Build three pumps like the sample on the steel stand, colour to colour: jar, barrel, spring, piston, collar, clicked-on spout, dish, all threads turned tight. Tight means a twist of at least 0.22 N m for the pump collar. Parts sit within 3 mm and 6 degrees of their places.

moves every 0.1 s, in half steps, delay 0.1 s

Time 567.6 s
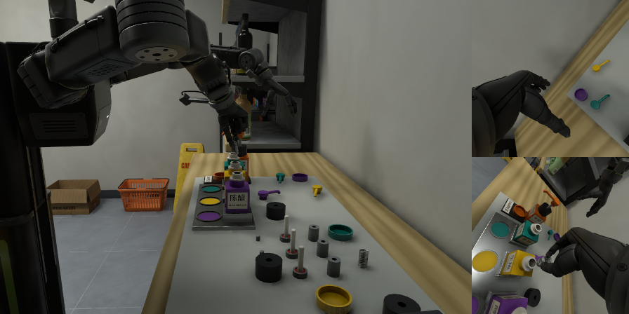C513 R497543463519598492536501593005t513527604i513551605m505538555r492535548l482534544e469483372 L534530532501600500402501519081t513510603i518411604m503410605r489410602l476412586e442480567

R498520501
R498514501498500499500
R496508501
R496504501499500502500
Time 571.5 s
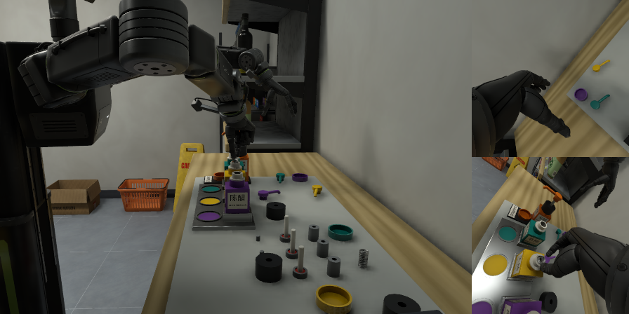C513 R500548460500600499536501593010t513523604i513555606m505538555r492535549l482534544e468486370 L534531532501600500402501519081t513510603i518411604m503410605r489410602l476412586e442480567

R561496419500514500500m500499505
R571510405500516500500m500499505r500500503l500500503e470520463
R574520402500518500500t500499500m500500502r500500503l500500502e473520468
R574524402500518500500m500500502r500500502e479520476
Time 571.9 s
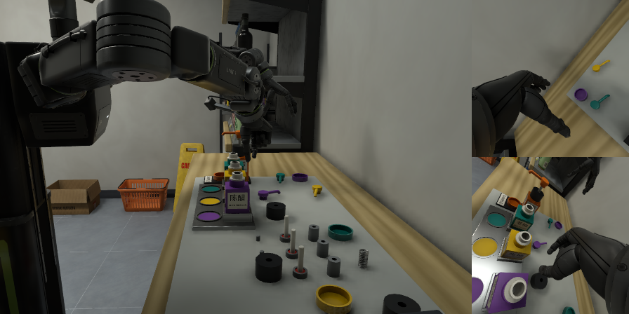C513 R512549445499600500544501590016t513520604i513560606m505537560r492535552l482534548e463489363 L534531531501600500402501519081t513510603i518411604m503410605r489410602l476412586e442481567

R574526402498520499500m500500502r500500502l500500501
R574528402498520499500m500499503l500500501
R573530404499520498500
R573532404501520498500m500500501r500499501
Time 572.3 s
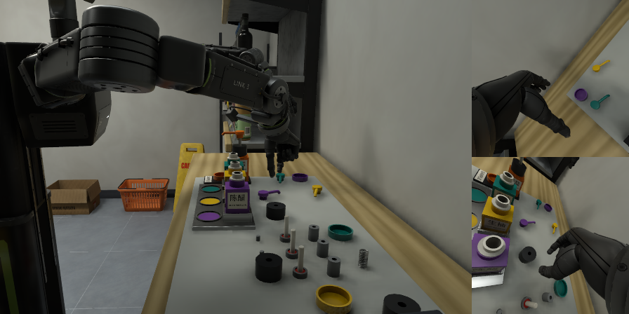C513 R525554428499600500554501584016t513519604i513560606m505536562r492535554l482533549e460494360 L534530532501600500402501519081t513510603i518411604m503410605r489410602l476412586e442480567

R573534404501518498500l501500501
R573534404499518498500e514518510
R573534404499518498500r500499501
R573532405499520498500
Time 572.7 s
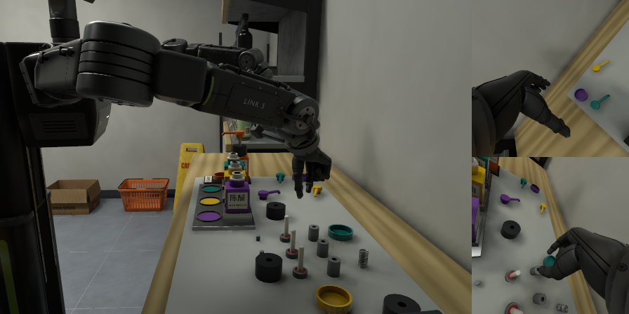C513 R537559414499600500562500578016t513519604i513560606m505536562r492534555l482533550e460497359 L534530531501600500402501519081t513510603i518411604m503410605r489410602l476412586e442480567

R573532405499520498500l500499500
R572532407499520498500
R566528416499518498500
R554526428501518498500
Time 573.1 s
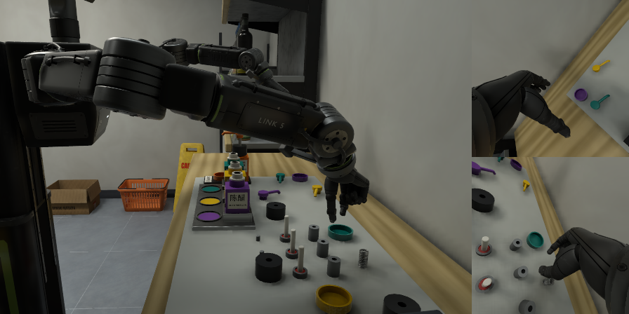C513 R551565395500600500571500570016t513519604i513560606m505536562r492533556l482532550e465503364 L535530531501600500402501519081t513510603i518411604m503410605r489410602l476412586e442480567

R541518447500516500500
R529512462498514499500
R515506481
hold
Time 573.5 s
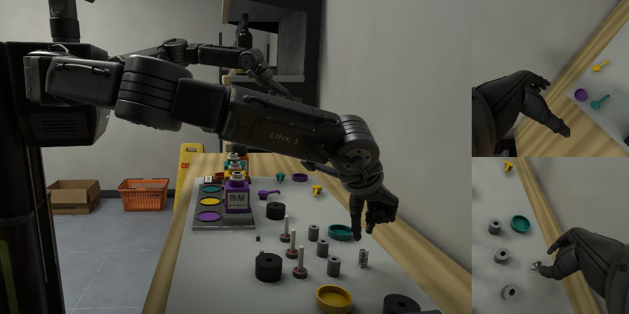C513 R558568387499600500577500564016t513519604i513560606m505536562r492533556l482532550e469506369 L535531531501600500402501519081t513510603i518411604m503410605r489410602l476412586e442480567

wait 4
R497496503
hold
R497496503
hold
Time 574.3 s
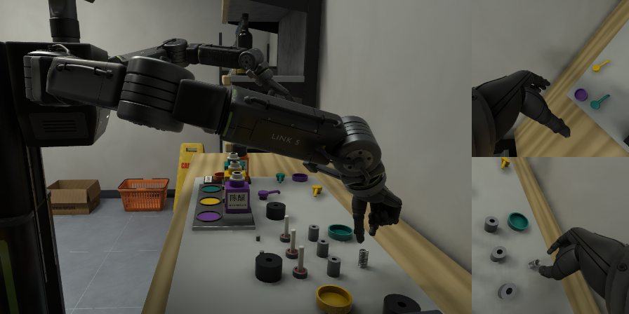C513 R558568387500600500577500563016t513519604i513560606m505536562r492533556l482532550e469506369 L534530531501600500402501519081t513510603i518411604m503410605r489410602l476412586e442480567

hold
R495510503
R495524503501502498500
R495540503e507516512
R495544503
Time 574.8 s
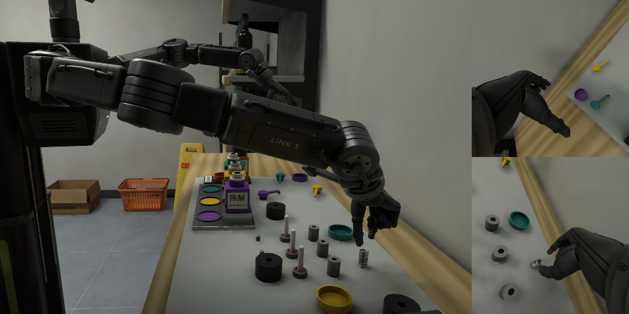C513 R558572388500600500578500563016t513519604i513560606m505536562r492533556l482532550e469508369 L534530531501600500402501519081t513510603i518411604m503410605r489410602l476412586e442480567

R495538503
R496524501
hold
hold
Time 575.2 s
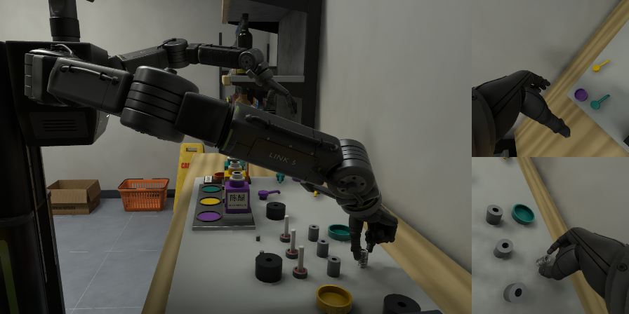C513 R558578388500600500578500563016t513519604i513560606m505536562r492533556l482532550e470510371 L535531531501600500402500519081t513510603i518411604m503410605r489410602l476412586e442480567

hold
Rt500503500i500496500
Rt500505500i500494500
Ri500493500
Rt500505500i500493500
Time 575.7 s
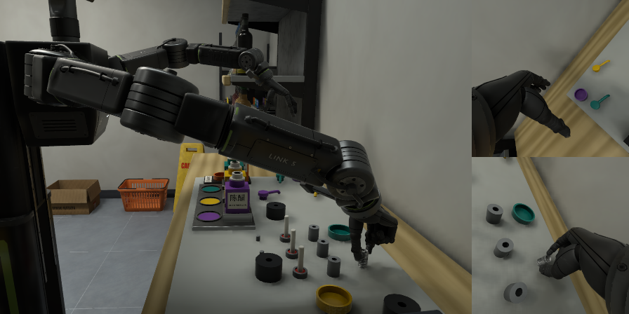C513 R558578388500600500578500563010t513523604i513555606m505536562r492533556l482532550e470510371 L535530531501600500402501519081t513510603i518411604m503410605r489410602l476412586e442480567

Rt500504500i500493500
Rt500504500i501493499
Rt500501500i501496499
Rt500506498i501493497m500500498r500500498l500501499
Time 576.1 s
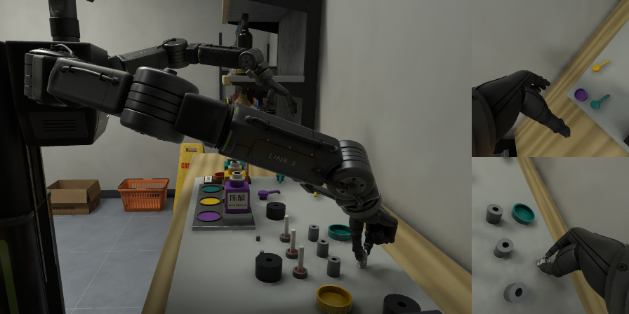C513 R558578388500600500578500563006t513524605i513550606m505537562r492533556l482532550e470510371 L534530531501600500402501519081t513510603i518411604m503410605r489410602l476412586e442480567

Rt501509497i501492497m500500497l501500498
R497494503t501510497i501491497r500500497
R492480506i501492498m500500497l501500498
R487462511500498500500m500500497r500500498l500500498
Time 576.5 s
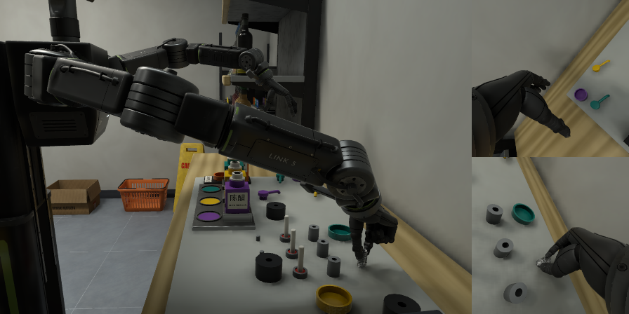C513 R557577388500600500578500563005t513525604i513549606m505537560r492533553l483533548e470510370 L535531531501600500402500519081t513510603i518411604m503410605r489410602l476412586e442480567

R468450527498494499500t501508498r500500498l500500498
R447444544497488497500
R428444560497482497500m500500497r500500498l500500498
R418442569495478495500
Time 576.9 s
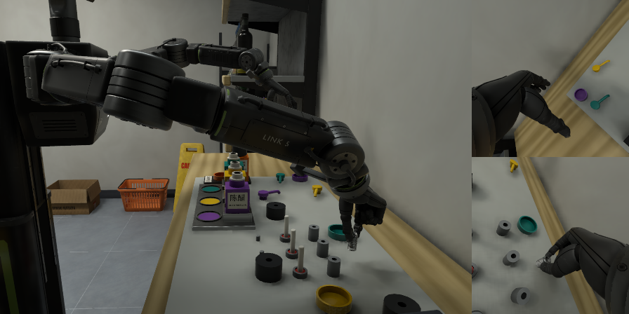C513 R551568394502600498574500567005t513525604i513549606m505537557r492533551l482533546e464503363 L534530531501600500402500519081t513510603i518411604m503410605r489410602l476412586e442480567

R412444574495476495500e454460461
R411444578495474495500r500501499l500501499
R409448577495474495500
R409448577495474495500
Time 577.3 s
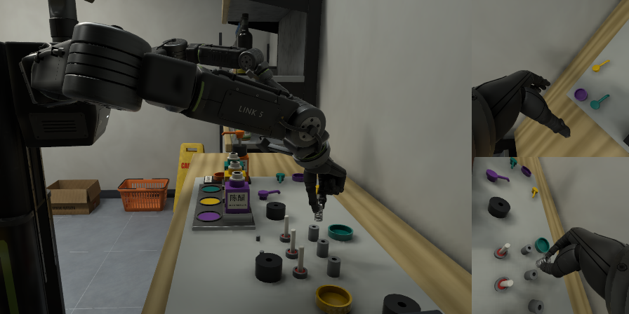C513 R536559406507600496564499577005t513525604i513549606m505537555r492534550l482534544e456497356 L534530531501600500402500519081t513510603i518411604m503410605r489410602l476412586e442480567

R410448575495476495500
R410448575495476495500m500501499r499501499l500501500
R411450578495474495500
R409452577495474495500
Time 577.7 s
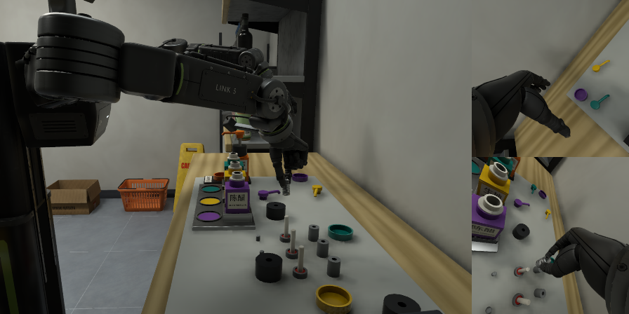C513 R521550419511599494552499585006t513525604i513549606m505538554r491535549l482534544e450495352 L534530531501600500402500519081t513510603i518411604m503410605r489410602l476412586e442480566

R409454577495474495500
R410456575497474495500e496482499
R418462569498474493500
R428470562498476493500
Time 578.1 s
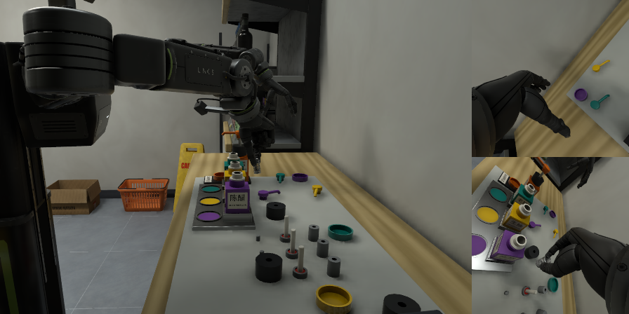C513 R506543431517598494538499592006t513525604i513549606m505538554r491535549l482535544e449493351 L534531532501600500402500519081t513510603i518411604m503410605r489410602l476412586e443481566

R444484547497478495500
R460494533499482496500
R476500519499488498500
hold
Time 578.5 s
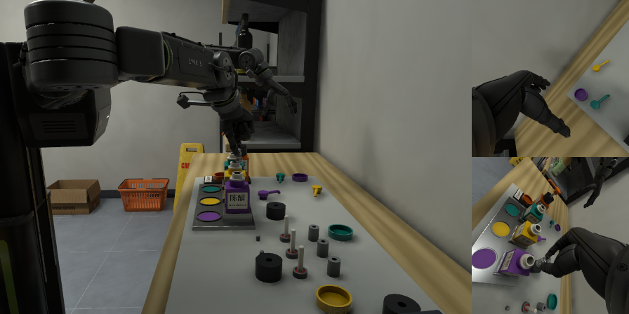C513 R499541438520598495528500596006t513525604i513549606m505538554r491535549l482535544e450492352 L534530532501600500402501519081t513510603i518411604m503410605r489410602l476412586e443481566

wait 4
R498500499
hold
hold
hold
R497510503
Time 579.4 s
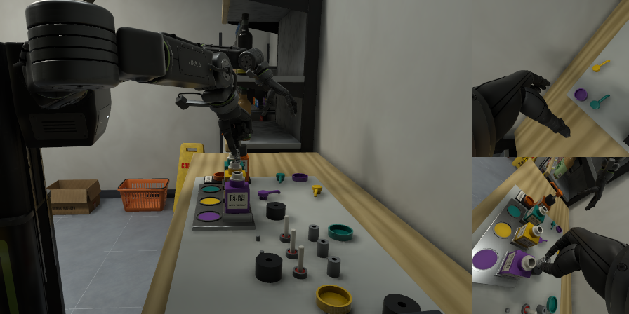C513 R499541438520598494527500596006t513525604i513549606m505538554r491535549l482535544e450492352 L534530532501600500402501519081t513510603i518411604m503410605r489410602l476412586e442481566

R497520505
R497528505
R497526503
R498520501
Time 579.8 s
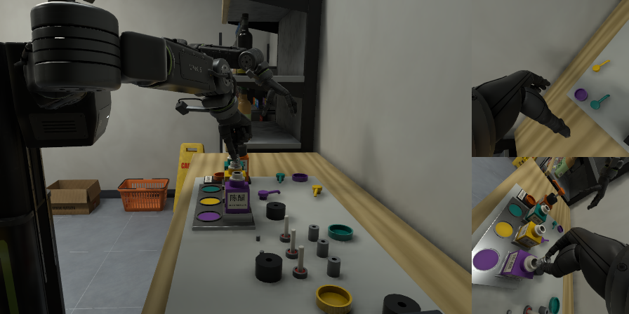C513 R498546438520598494527500596006t513525604i513549606m505538554r491535549l482535544e451493353 L534531532501600500402501519081t513510603i518411604m503410605r489410602l476412586e442481566

R496514501
hold
R494504500
R496502501503500505500
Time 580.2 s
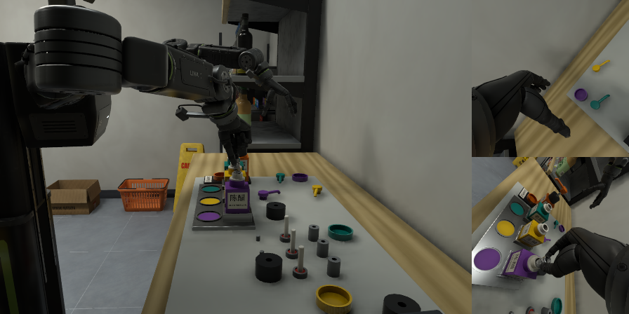C513 R498548438520598494527500596006t513525604i513549606m505538554r491535549l482535544e451494353 L534530532501600500402501519081t513510603i518411604m503410605r489410602l476412586e442481566

R498500501503500511500
R504500501506500518500
R506504500506500522500
R509510498508500525500
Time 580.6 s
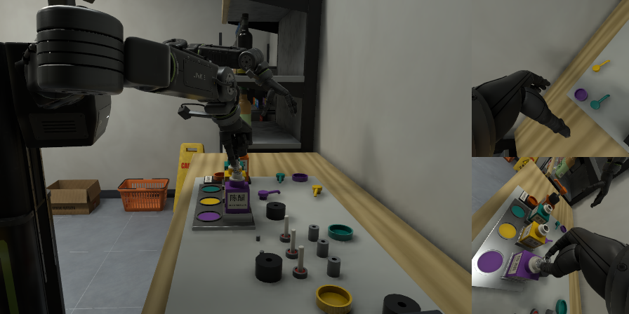C513 R498548439511599497527500596006t513525604i513549606m505538554r491535549l482535544e452493353 L534530532501600500402501519081t513510603i518411604m503410605r489410602l476412586e442481566

R507514498508500523500
R502516499506500516500
R498516499
R496512499
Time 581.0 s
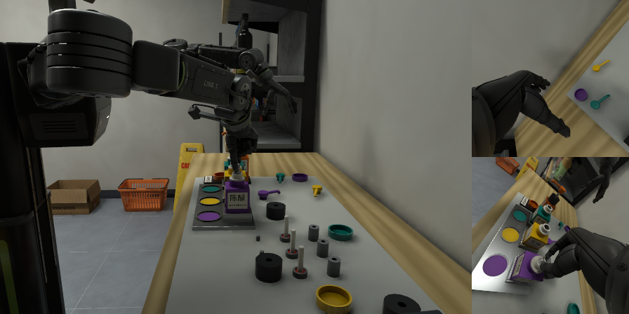C513 R499551438500600501527499596006t513525604i513549606m505538554r491535549l482535544e454494354 L535531532501600500402501519081t513510603i518411604m503410605r489410602l476412586e442481566

hold
hold
hold
Rt500506499i501493498
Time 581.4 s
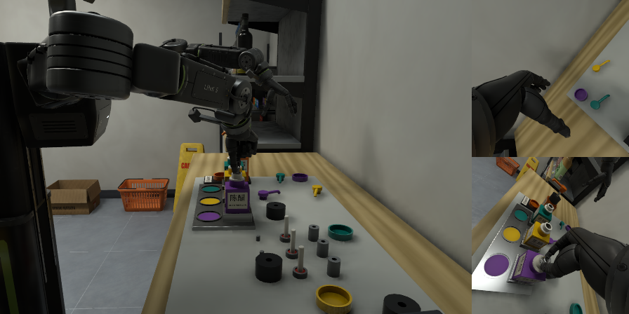C513 R499552438500600501527499596006t513525604i513549606m505538554r491535549l482535544e454495354 L534530532501600500402501519081t513510603i518411604m503410605r489410602l476412586e442481566

Rt500502500i500498500
Rt500499500i500501500
R498496501t500499500i500501500
R498488501t500498500i500502500
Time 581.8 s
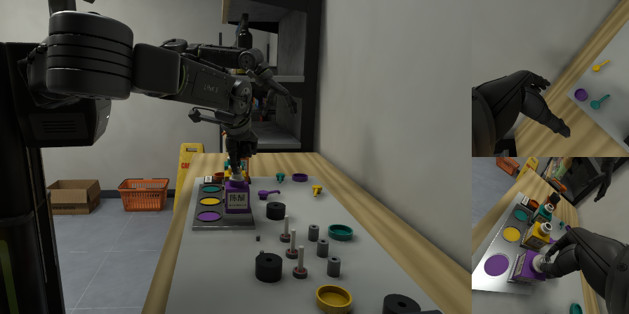C513 R499552438500600501527499596008t513524605i513551606m505538554r491535549l482535544e454495354 L534531532501600500402501519081t513510603i518411604m503410605r489410602l476412586e442481566

R498478501t500498500i499503500
R498480501t500495499i499507499m500500501r500500501l500500501
Rt500494500i499509499m500499504r500499504
Rt500497500i500507499m500500504l501498503
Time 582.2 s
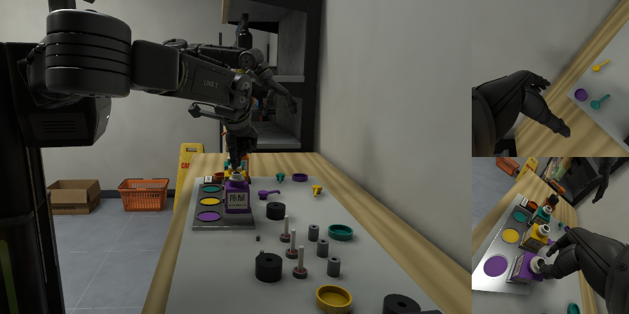C513 R499549438500600501527499596015t513520604i512556605m506538555r491535550l482535545e453494354 L534530532501600500402501519081t513510603i518411604m503410605r489410602l476412586e442481566

Rm500499506r500500503
R498498499r500500503l500499502
Rr500500502l500500501
R502498492500502500500t500502500m500500502r500500502l500500503
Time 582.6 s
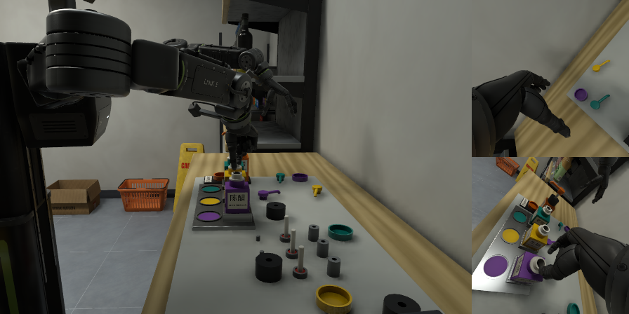C513 R499549438500600501527499596017t513519605i513560605m506537561r491534554l482533547e453494354 L534531532501600500402501519081t513510603i518411604m503410605r489410602l476412586e442481566

R511498476500506500500t501507499i501495499m500500501l500500502e493496496
R521500452498512499500t500502500i500499500m500500501r500500501l500500502
R531502430498516499500t500502500i500499500
R538506413500520500500t500505499i500496500m500500499r500500499l501500499
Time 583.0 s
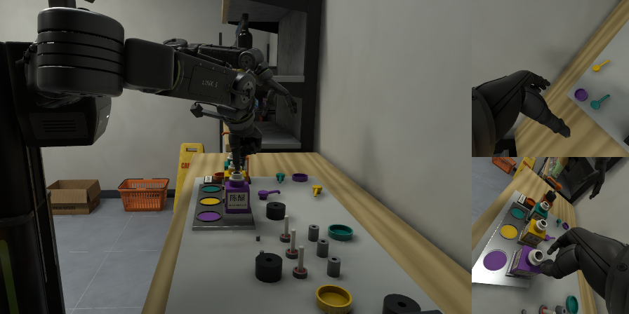C513 R503549431500600500533500594013t513522604i513559605m506536562r491534555l482533550e450495352 L534531532501600500402501519081t513510603i518411604m503410605r489410602l476412586e442480567

R543510402500520500500t499500500i500501500m500500501r500499500l501500500
R547516394500520500500t500504499i500496499m499500500r500500499
R549520393498520499500t500497501i500501501m500500501r500500501l500500501
R549524393498520499500
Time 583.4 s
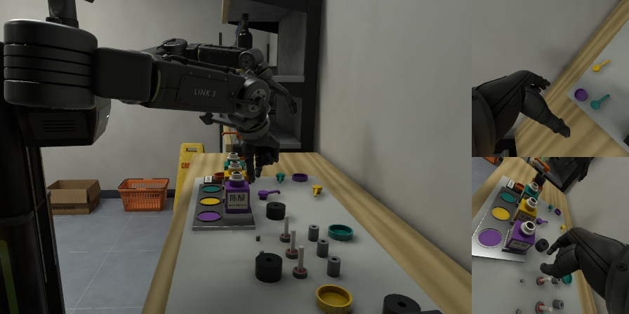C513 R511552414500600501544499590009t513525604i513556605m505536562r491534555l482533550e444498348 L534530531501600500402501519081t513510603i518411604m503410605r489410602l476412586e443480567

R549526393498520499500
R549530395498520499500
R546532396498520499500
R543534402498520499500
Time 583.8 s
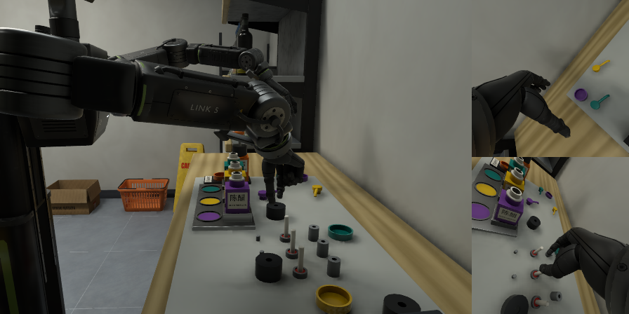C513 R520557395500600501554500584012t513522605i513558606m506536562r491534556l482533550e442500347 L534530531501600500402501519081t513510603i518411604m503410605r489410602l476412586e443480567

R540532413498520499500
R531526432498518499500
R524518450499516498500e513496506 Le503502497
R514510471499512498500
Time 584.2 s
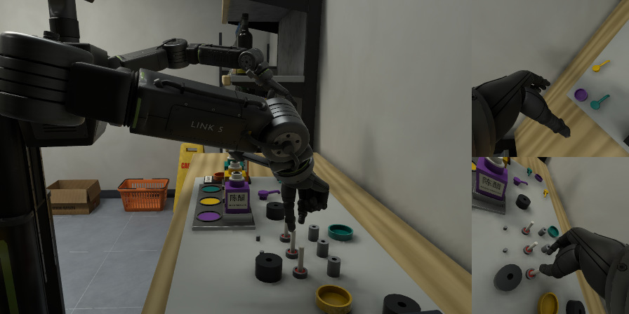C513 R526562382499600501563500578012t513522605i513558606m506536562r491534556l482533550e443501347 L535531531501600500402501519081t513510603i518411604m503410605r489410602l476412586e442480567

R506504485
hold
hold
hold
hold
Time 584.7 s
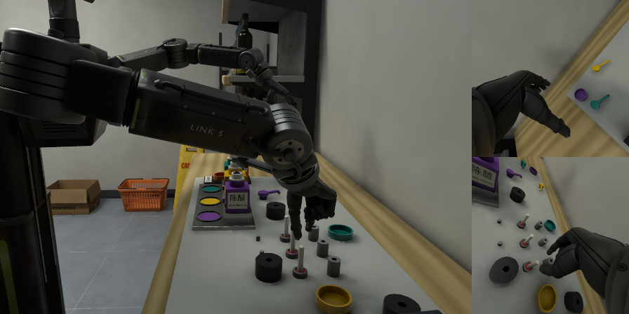C513 R528563380500600500565500576012t513522605i513558606m506536562r491534556l482533550e443500348 L534530531501600500402501519081t513510603i518411604m503410605r489410602l476412586e442480566

hold
hold
R497496503
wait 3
R495514503
R495528503
R493546502
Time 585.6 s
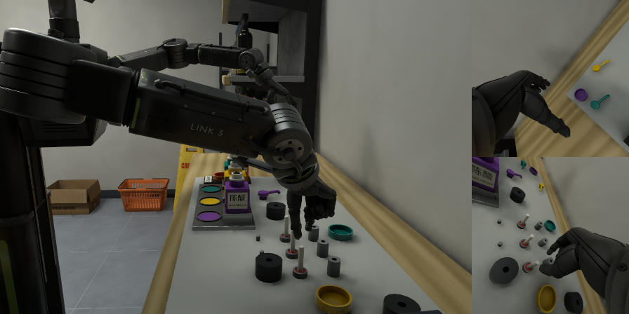C513 R527564380500600500565500576012t513522605i513558606m506536562r491534556l482533550e444501348 L534530531501600500402501519081t513510603i518411604m503410605r489410602l476412586e442480566

R495550503499500502500
R495542503
R495526503
R498512501
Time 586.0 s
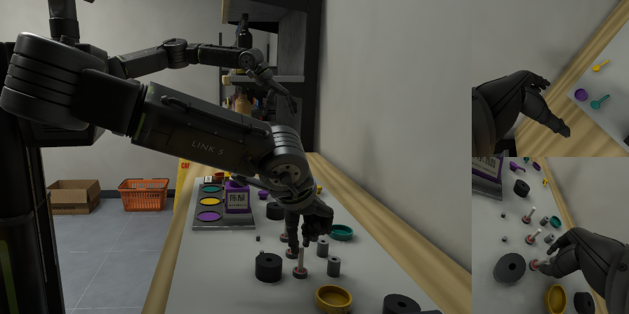C513 R527572380499600500565501576012t513522605i513558606m506536562r491534556l482533550e445502349 L535530531501600500402501519081t513510603i518411604m503410605r489410602l476412586e442480566

hold
R498500501
hold
hold
Rt500506500i500493500
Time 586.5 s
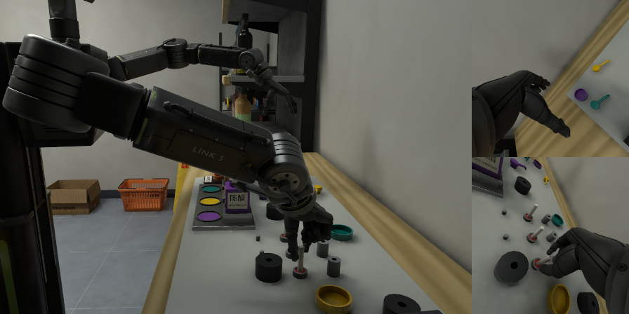C513 R527574381499600500565501576012t513522605i513558606m506536562r491534556l482533550e446502349 L534530531501600500402501519081t513510603i518411604m503410605r489410602l476412586e442480566

hold
Rt500506500i500493500
Rt500506500i501492500
Rt500505500i501493500
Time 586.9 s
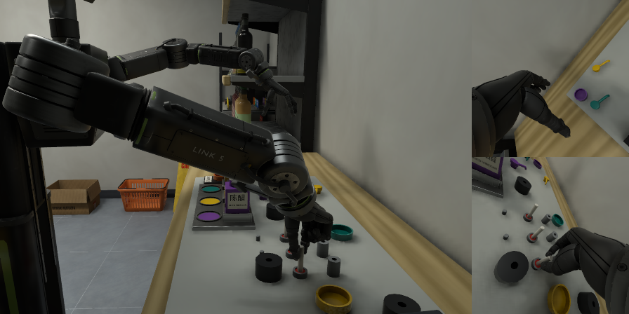C513 R527574381499600500565501576002t513529605i513550606m506536562r491534556l482533550e446502349 L534530531501600500402501519081t513510603i518411604m503410605r489410602l476412586e442480566

Rt500506500i501492499
Rt500504499i501493498
Rt500509496i501490496m500500498r500500498l500500498
R498498501t501510496m500500497
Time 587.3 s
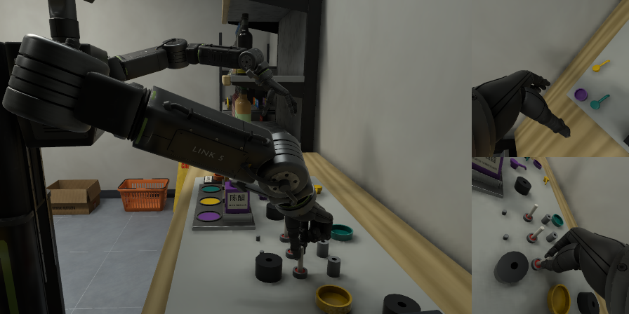C513 R527573381499600500565501576000t513529605i514547606m506536562r491534555l482533550e446502349 L534530531501600500402501519081t513510603i518411604m503410605r489410602l476412586e442480566

R498494501t501513496i502489496r500500497l501500498
R498476501t501511497i502489497m500500497l501500498
R497454505t501510497i501490497m500500497r500500498
R493430519499500498500t501507498i501491497r500500498l500500498
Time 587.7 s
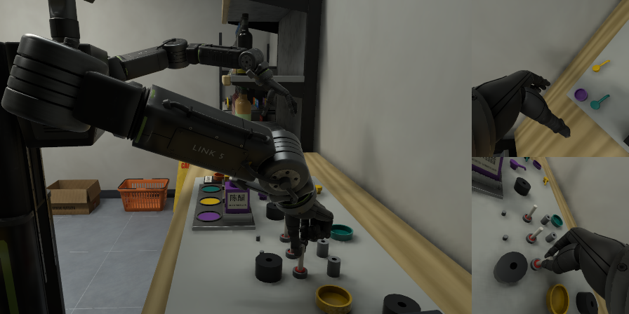C513 R527570381499600500565501576000t512531605i514547606m506537558r492534553l483533547e445502348 L535531531501600500402500519081t513510603i518411604m503410605r489410602l476412586e442480566

R487414534
R480410561497500495500r500501498l500501499
R474416582497500495500t502508498i501492498r500501499
R469428601497500495500
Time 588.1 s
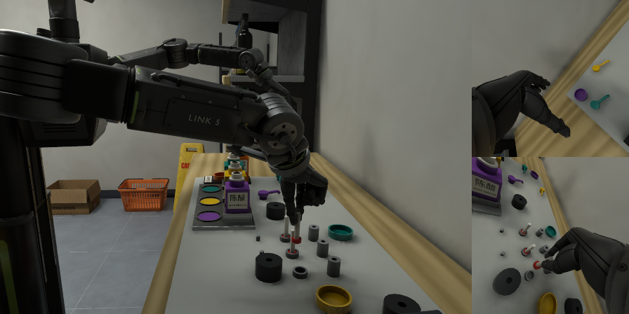C513 R524556389502600498565500576000t512530605i513547606m506536557r492534551l482534546e441500346 L534530531501600500402500519081t513510603i518411604m503410605r489410602l476412586e442480566

R466440613497500497500t502509497i502490497
R464452619497500497500t502510497i502489496e523474514
R463460623497500497500m500501499r500501499l500500499e533472517
R463466623497500495500t502511497i502489496m500501498r500501498e541472523
